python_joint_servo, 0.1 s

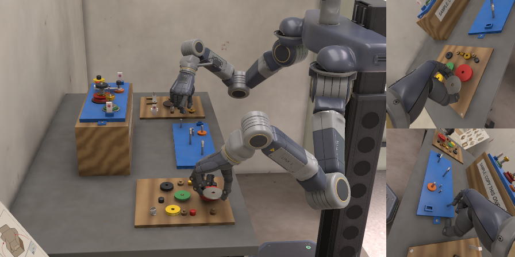R joints 48 53 -53 100 75 -95 -32, 461 -160 48, 0 0 -100, 39 92 0, 25, tips 16 19 107, 16 74 107, 6 44 74, -10 40 66, -21 39 60. L joints 72 49 -38 95 67 -104 -40, 434 400 48, 0 0 -100, -82 58 0, 46, tips 15 -15 124, 23 -76 125, 6 -75 125, -10 -40 59, -21 -40 54. Torso joints 491. Base. Camera 588 1461 693, -9 -91 -40, -100 9 2
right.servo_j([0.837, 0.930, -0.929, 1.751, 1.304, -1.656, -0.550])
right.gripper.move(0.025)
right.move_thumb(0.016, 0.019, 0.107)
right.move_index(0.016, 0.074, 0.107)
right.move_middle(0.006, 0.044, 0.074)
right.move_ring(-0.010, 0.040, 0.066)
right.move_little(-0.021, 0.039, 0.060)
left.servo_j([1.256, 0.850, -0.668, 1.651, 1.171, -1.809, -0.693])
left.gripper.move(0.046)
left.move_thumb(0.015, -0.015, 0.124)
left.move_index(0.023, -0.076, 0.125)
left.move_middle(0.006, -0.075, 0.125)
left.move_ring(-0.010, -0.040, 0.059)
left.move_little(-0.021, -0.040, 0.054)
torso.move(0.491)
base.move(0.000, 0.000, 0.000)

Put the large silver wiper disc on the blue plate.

right.servo_j([0.893, 0.930, -0.908, 1.735, 1.249, -1.641, -0.488])
right.move_little(-0.021, 0.039, 0.059)
left.servo_j([1.253, 0.850, -0.736, 1.763, 1.193, -1.787, -0.556])
left.gripper.move(0.031)
left.move_thumb(0.016, -0.027, 0.122)
left.move_index(0.023, -0.069, 0.124)
left.move_middle(0.006, -0.069, 0.123)
left.move_ring(-0.010, -0.041, 0.057)
left.move_little(-0.021, -0.041, 0.052)
torso.move(0.490)
